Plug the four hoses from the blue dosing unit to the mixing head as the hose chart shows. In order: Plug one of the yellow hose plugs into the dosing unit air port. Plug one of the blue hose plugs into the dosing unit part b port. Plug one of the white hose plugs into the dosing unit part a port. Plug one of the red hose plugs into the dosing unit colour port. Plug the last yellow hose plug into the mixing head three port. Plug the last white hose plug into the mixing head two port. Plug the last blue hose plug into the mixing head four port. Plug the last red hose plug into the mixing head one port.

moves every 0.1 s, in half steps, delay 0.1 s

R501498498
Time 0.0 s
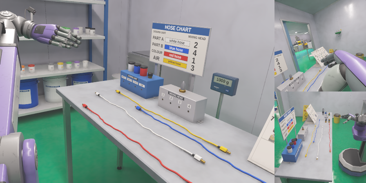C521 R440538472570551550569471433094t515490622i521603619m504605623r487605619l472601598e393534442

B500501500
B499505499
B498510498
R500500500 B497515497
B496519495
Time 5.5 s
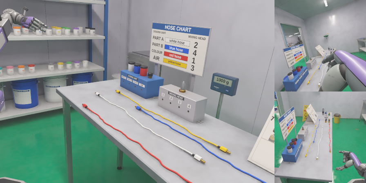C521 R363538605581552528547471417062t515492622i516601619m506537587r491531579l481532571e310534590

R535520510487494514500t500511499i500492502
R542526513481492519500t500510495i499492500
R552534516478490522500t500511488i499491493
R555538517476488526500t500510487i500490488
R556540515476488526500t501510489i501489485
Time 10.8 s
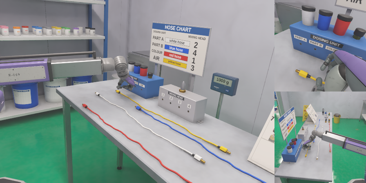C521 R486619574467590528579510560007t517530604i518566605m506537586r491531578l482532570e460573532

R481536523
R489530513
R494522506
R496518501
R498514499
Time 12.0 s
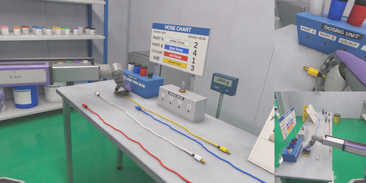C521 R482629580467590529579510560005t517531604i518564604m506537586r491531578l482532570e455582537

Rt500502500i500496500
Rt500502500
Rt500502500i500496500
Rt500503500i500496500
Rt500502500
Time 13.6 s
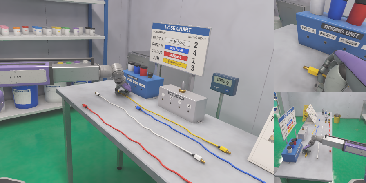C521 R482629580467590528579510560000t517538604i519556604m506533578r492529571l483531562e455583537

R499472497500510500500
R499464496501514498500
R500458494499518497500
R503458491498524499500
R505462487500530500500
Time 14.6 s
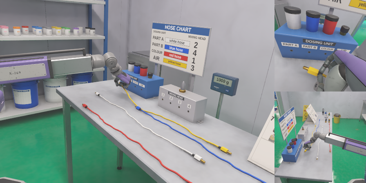C521 R485615575481591538596510524000t517538604i519556604m506533576r492530569l483531561e445570536

R508490477496540499500t501504498
R509490475496540499500t501505497m500500498l500500499
R509492475498540499500i501494497m501499497r499500496l501500499
R508494477498538499500t501506497i501494496l501500498
R508496477498538499500t501507497i501493496m500500497
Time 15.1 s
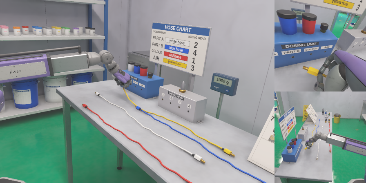C521 R488612569495591540599510489000t517538604i519556604m507533573r492529566l483531559e440568538

R510496478497540501500t501505498i501495497m500500498
R510496478497540501500t501506497r500500498
R510498478497538501500i501494496
R510498478497538501500t501507496i501493496
R512500479497540501500t501505497i501495497
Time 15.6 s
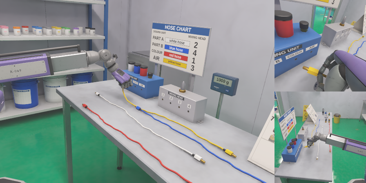C521 R491612564508592538589511456000t517538604i519556604m507533570r492529564l483530557e438567543

R511500481497540501500t501506497
R512502483497538501500i501494496
R513504486497538501500t501507496i501493496
R515508488497538501500t501506497i501494496
R515512493497536501500
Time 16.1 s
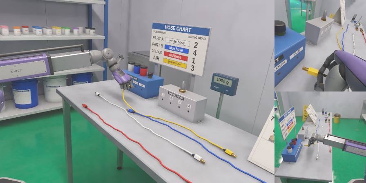C521 R495613559520593532568511427000t517538604i519556604m507533570r492529564l483530557e442568549

R517514495497532501500t501504498i501496498m500500501
R515516499500524500500t501503498i501497498m500500503r499500501l501500503
R514516503500518500500m500500504r499500502l501501504
R508512503500512500500m500501504r499500503
R503504503
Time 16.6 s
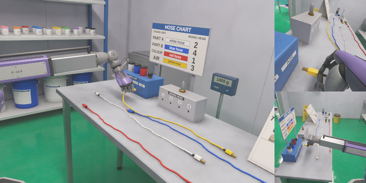C521 R500617558526593525547510412000t517538604i520556604m507532573r492529566l483530558e448571556

hold
Rm500500502l501500502
hold
R501498498499500502500
R508498503
R514498509497502503500
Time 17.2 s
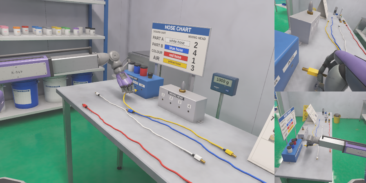C521 R500618559527593524545510411000t517538604i520556604m507533576r492529568l483531561e449572558

R517498512496502505500
R517498512496502505500
R514498509
R511496506
R507496505
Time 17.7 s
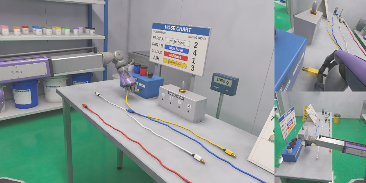C521 R504618562524595521543509410000t517538604i520556604m507533576r492529568l483531561e455571562

R505496504
R505498504
R508498503
R508498503
R506496502
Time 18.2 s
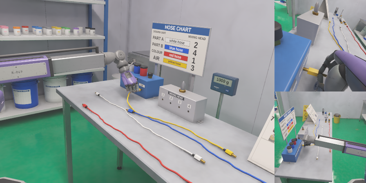C521 R506618564524595521543509410000t517538604i520556604m507533576r492529568l483531561e457571564

R503498503t501504498i500495497
Rm500500498r500500498l501500500
R502498501t502505498i501494497m500500497r500500497l501500499
Ri501493496m500499496r500500496l501500498
Rt502506497m500499496r500500496l501500498
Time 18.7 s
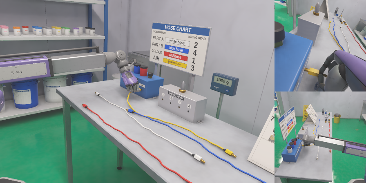C521 R507618564524595521543509410000t516538603i519556604m507533575r492529568l483531560e458571564

Rr500500496
R504498501m500500498l501500499
R509498505m500500498
R512498508
R511500510
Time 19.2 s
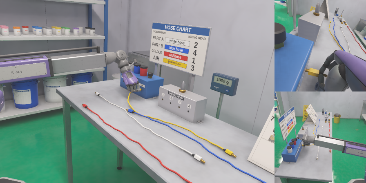C521 R508618565524595521543509410000t515538603i519556604m507532570r492529564l483531557e459571564

R511498510
R515498512
R517500512
R518500515
R516500514
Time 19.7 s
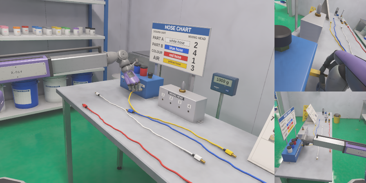C521 R510618566524595522543510410000t513539603i519556604m507532570r492529564l483531557e461571566

R513500511
hold
hold
R506500506
R496500499
R490500492
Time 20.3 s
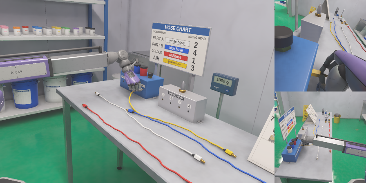C521 R510618566524595522543510410000t513539603i519556603m507532570r492529564l483531557e461571567

R490500492
R490498492
hold
Rt502507496
hold
hold
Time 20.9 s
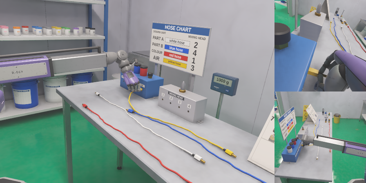C521 R509618565524595521543509410000t517538604i519555603m507532570r492529564l483531557e460571565

Rt501506497i501495497m500500502r499500500l500500501
R496498494500500500500t501500500i500501500m499502505r500500503l501499504
Rt500494500i499508501m499503513r499502510l500501508
Rt499492500i498510502m499502510r500501508l500502512
Rt499492500i498510502
Rt500496500i499505501m500501503r500501503
Rm500501503r499501503
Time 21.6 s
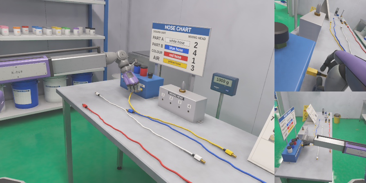C521 R508618565524595521543509410004t517531604i518564605m506534581r492530574l482532567e459571565

Rm500501503r499501503l500501502
R497486497m500501503
R495468496m500501503
R491452488500494500500l501500501
R490446480500486500500
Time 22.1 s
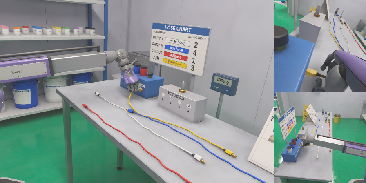C521 R508616565524595521543509410007t517529604i518567605m506536585r491531578l481532570e459569565

R492452470503478499500
R495470465503468499500
R500486464501462498500
R502492463501460498500
R502496465503462499500
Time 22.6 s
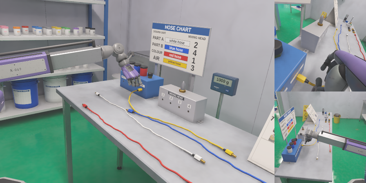C521 R507607558519595527563510423007t517529604i518567605m506536586r491531578l482532570e455561553

R502498465505462498500
R502500465503462497500
R502500465503460499500
R504500465503460499500
R504500465504462499500
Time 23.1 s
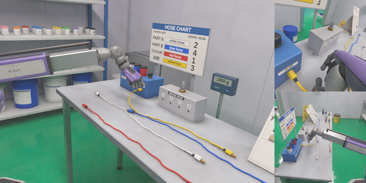C521 R507607550509594533586510449007t517529604i518567605m506536586r491531578l482532570e453562535

R502500465504462499500
R502500465503462499500
R504500465503460499500
R504500465503460499500
R504498465504460501500
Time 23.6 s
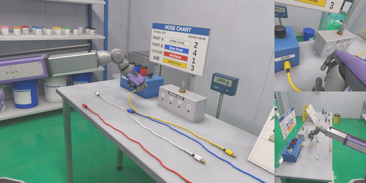C521 R508607541497593537598510482007t517529604i518567605m506536586r491531578l482532570e457563519

R503498467504462501500
R503500467504462501500
R504500465502460501500
R504500465502460501500
R504502465504460501500
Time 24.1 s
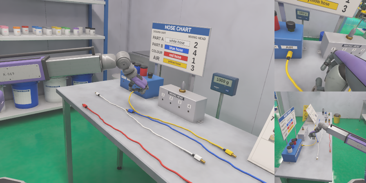C521 R508608533484592535598511518007t517529604i518567605m506536586r491531578l482532570e465563504

R502504463504462501500
R504506463502462501500
R503508461502462501500
R503510461504462501500
R504514457503460503500
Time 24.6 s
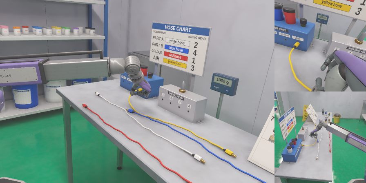C521 R509609524472591529586510551007t517529604i518567605m506536586r491531578l482532570e476565491

R505518455501460503500
R504522453501462503500
R504528453501466503500
R503530455501472503500
R503530461502480501500
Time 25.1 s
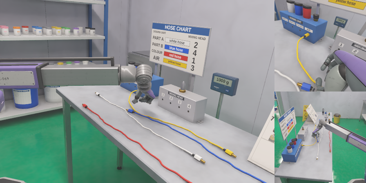C521 R510615512462590519563511577007t517529604i518567605m506536586r491531578l482532570e489570479

R502522471500488500500
R499510485
hold
hold
hold
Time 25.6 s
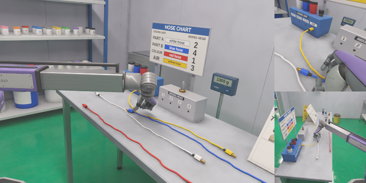C521 R511620505459590516555510583007t517529604i518567605m506536586r491531578l482532570e493575474

R489508507t500502500i500498500
R478516514i500499500
R473524516t501503499i501497499m500500499r500500498l501500499
R476524513t501500500i500499500m500500501r500500499l501500500
R485522507t500499500
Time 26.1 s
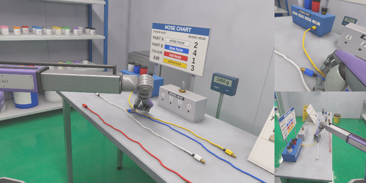C521 R507624508459590516555511583004t518532604i518565605m507536586r491531578l482532570e490577476

R490518503t500502499i500497499m500500499r500500499l501500500
R493516502t499500500i500498500m499500500r500500501l500500501
R495512502r500500501
R496508501t500503499i500497499m500500499r500499499l501500500
Rt500500501i500501501m500500501r500500499l501501500
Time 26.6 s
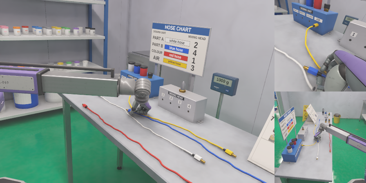C521 R505628509460590516555510583003t517532604i519562603m506536586r491531579l481532570e488582477

Rt500503499i500498500m500500499r500500498l501500499
Rt500500501i500501502m500500501r500501500l500501501
Rt500504500i500497501l500500501
R497504497t500504500
Rt500504500i500497501r500499500
Rt500503500i500497501
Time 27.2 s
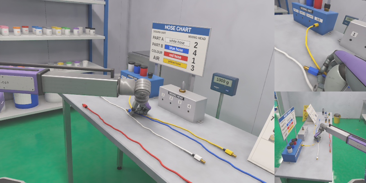C521 R505628509460590516555510583000t517537604i519558602m506536587r491532578l482532570e487582478

Rt500503500i499502502
Rt500500499i500500501
Rt500502498i500497500m500500498r500500497l501500498
Rt501504497i501495498m500498496r500499496l502499496
Rt501503498i501497499m500498496r500499496
Rt501503499i501497500m500498496r500499496l502499496
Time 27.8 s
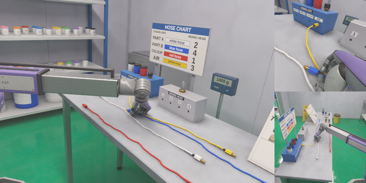C521 R505628509460590516555510583000t517538603i519556602m506536585r491531577l482532569e487582478

Ri500497500m500498496r500499496l501500497
Rm500499496r500499496
Rt500504498r500499496l500500498
Rm500500497
hold
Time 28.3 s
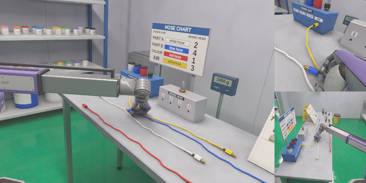C521 R505628509460590516555510583000t518538604i519556602m506533579r492529572l483531563e488582478

R498492499500504500500r500500497
R499480502500506500500
R496466505500508500500
R495454507500512500500t501505498i501496498
R492442510498518499500m500500498r500500497l501500499
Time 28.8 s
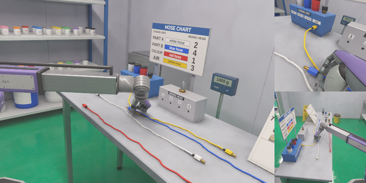C521 R505624510460590517559510580000t518539603i519555603m506533577r492529570l483531562e486579478

R490434516499524497500t501506497i501495497m500500497r500500496l501500498
R487438525499532497500t501507496i501494496m500499496l501500497
R482452534499536497500m501499496r500500496l501500497
R477470541498536499500m500500496r500500496
R476480545501536498500
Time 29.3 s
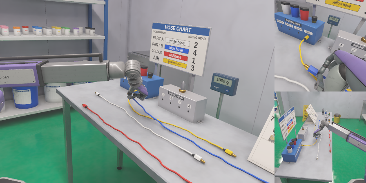C521 R502610517467591525578511562000t518541603i520553601m507532573r492529566l483531558e476566483

R477490549499538497500t500505498m500500498l501500499
R476498551498538499500r499500498
R479500541498530499500
hold
R497498503i501496498
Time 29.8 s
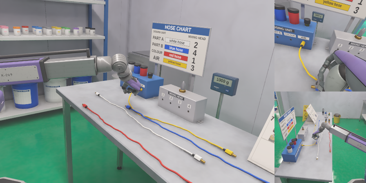C521 R497609529477592533593511536000t518542603i520552601m507532570r492529564l483531557e460565496

Rt501504498i501497499m500500499r500500498l500501500
R499500497500498500500t500502499i500499500
R503506492500492500500t500497501i499504501m500500505r500500503l500501504
R507512486502486501500t499490502i498510502m499502513r499501510l500500510
R512518479502480501500t500488501i498513503m499504512r499501508l500500511
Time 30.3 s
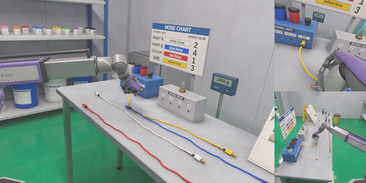C521 R498610528476592532591511539000t518541604i520555602m507532572r492529565l482531558e460565496

R515522476502474501500t500490500m499503511r500501505l500501510
R517524474504470501500m500502507r500501503
R519526471504470501500r500501503
R518526472502470501500m500501502r499501503
R515522476502474501500r500501503l501501502
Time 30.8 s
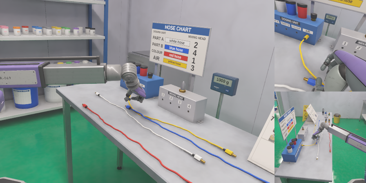C521 R502617521467591527579510560007t518530604i518566605m506536586r492531576l482532569e472571488

R513516481502480501500
R508512488502486501500r500500501
R502504494
hold
hold
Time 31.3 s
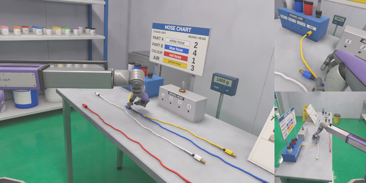C521 R505620518463590524570510571007t518530604i518567605m506536587r492531578l482532570e480575484

hold
R493506502498506499500t500503500i500498500
R489514502498512499500t500501500i500500499
R483520505500514500500t500504499i500497499m500499498r500499498l501500499
R485524505500512500500t500501500i500498500m500500501r500500499l500500501
R487524506500508500500t500500499i500499500m500500501l501500500
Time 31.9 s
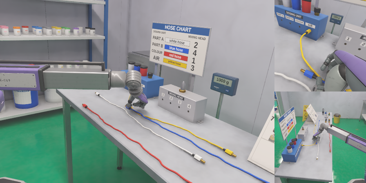C521 R503623518465590525575510566005t518531604i518566604m506536586r491531578l482532570e476577485

R492520504t500502499i500497499m500499498r500500498l501500499
R494516504500502500500t500501501i500499500m500501500r499500500l500500501
R495514502t500501500i500499499m500500499r499500500l500500501
Rt500499501i500500501m500501502r500500501
R498502499t500501500i500498500m500500501
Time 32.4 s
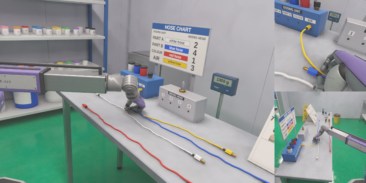C521 R501629520466590527577511562002t518533604i518563604m506536586r491531578l481532570e473582486

Rt500503499i500496499m500499497r501499497l501500497
Rt501506498i501494498m500498496r500499496l502499496
Rt501506498i501494498m500498496r500499496
Rt501506498i501495498m500498496r500499496l502500496
Rt500506498i501495498m500498496r500499496l502500496
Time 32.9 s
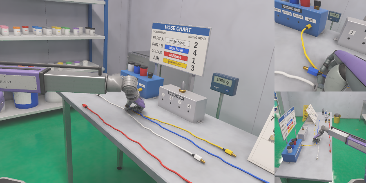C521 R501629520466590527577511562000t518536603i519559603m506534583r492530575l482531567e473582486

Rm500499496r500499496
Rt500505499i501495498m500499496r500499496l501499496
Rt500505498m500499496r500499496l500499496
Ri501494497m500499496r500499496
Rt500505498m500499496r500499496l500500497
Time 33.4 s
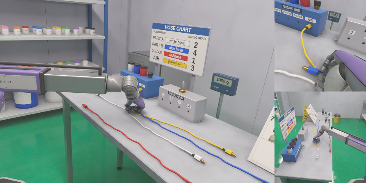C521 R501629520466590527577511562000t518539602i519558603m507532577r492529570l483530561e473582486

Rm500500496r500499496
Rr500500496
R498494499500502500500m500500497l501501499
R497486501498504499500m500500497
R497474503498506499500r500501498
R497464503500508500500r500501498
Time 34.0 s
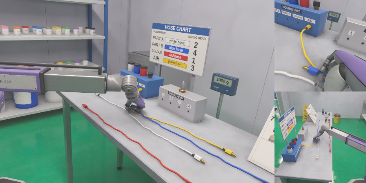C521 R501628520467590527578511561000t518539603i519558603m507532571r492528565l483531557e473581486

R495452507500514500500
R492440512500520500500
R489438519499526497500
R483446530499532497500
R480462540498536499500
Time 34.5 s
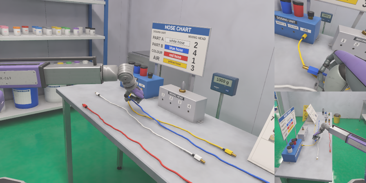C521 R500616523471591531587511549000t518539603i519558603m507532570r492529564l484531556e467571490

R476476545498538499500
R475486548499538497500
R474496550499538497500
R476500551498538499500
R476500551498538499500
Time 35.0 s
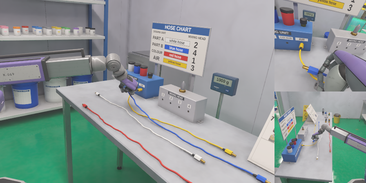C521 R495610535484591537598510517000t518539603i519558603m507532570r492529564l484531556e451566504

R474500550498538499500
R473500552498540499500
R476498551498538499500
R476498551498538499500
R474500550497538501500
